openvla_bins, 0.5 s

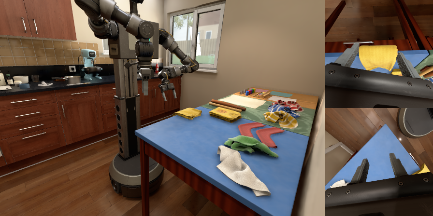R -91 -85 793, -2 95 32, -24 -31 92, 50. L 67 -82 1278, 28 96 1, 86 -26 44, 90. Base. Camera 1266, 2 -94 -33

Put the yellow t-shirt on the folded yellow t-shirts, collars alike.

128 128 128 128 128 128 116 128 128 128 128 128 128 209 129 128 128
